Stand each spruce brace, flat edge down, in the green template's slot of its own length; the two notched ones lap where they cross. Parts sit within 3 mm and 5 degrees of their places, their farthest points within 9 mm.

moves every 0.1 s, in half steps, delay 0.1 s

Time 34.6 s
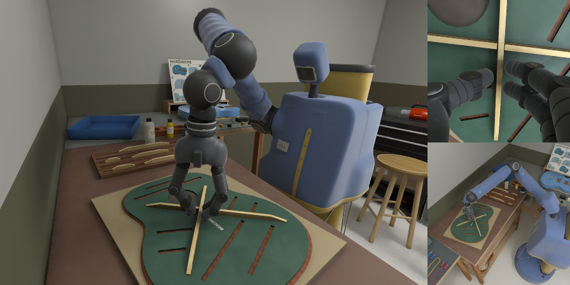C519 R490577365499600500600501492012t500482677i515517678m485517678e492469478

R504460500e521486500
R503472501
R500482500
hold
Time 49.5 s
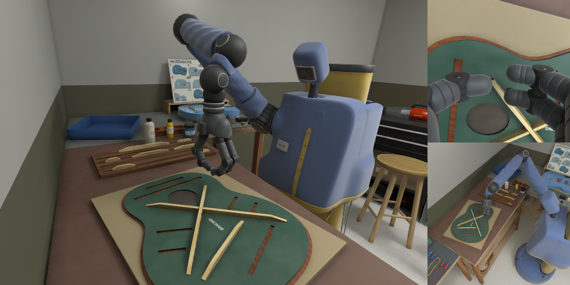C519 R497576412503600497575495433014t500481658i515518660m485517660e467468521

R488496605502510499500e471508599
R488498605503512498500e475512602
R487500604502512499500e477516602
R487498604502510499500e479518606
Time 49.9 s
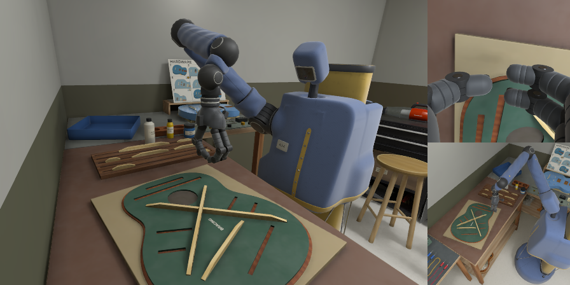C519 R494576437503600496568495427014t500481658i515518660m485517660e460470549

R486498606502510499500e482520607
R486500606502512499500e487524608
R488504605502510499500e490528609
R489508603502510499500e492534608
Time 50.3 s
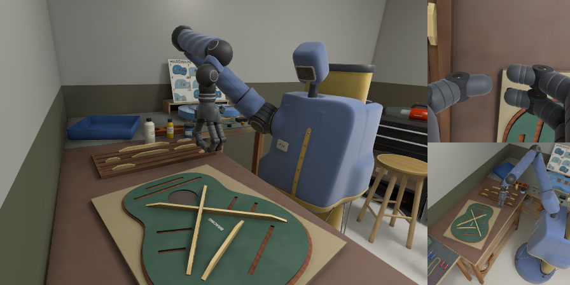C519 R491577459504600495562494422014t500481658i515518660m485517660e458475572

R489512594502510499500e492538596
R491516574502508499500e492536576
R494518550503506501500e493528548
R498518524e494518522
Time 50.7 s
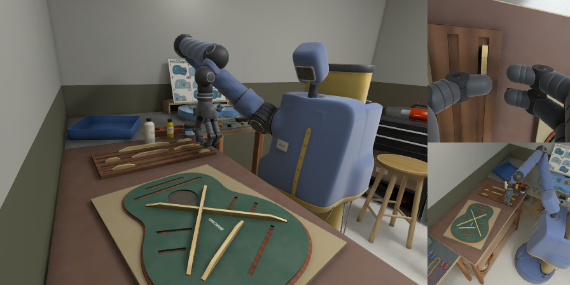C519 R489580477504600495557493418014t500481658i515518660m485517660e457482589

R502514508e494510506
hold
hold
hold
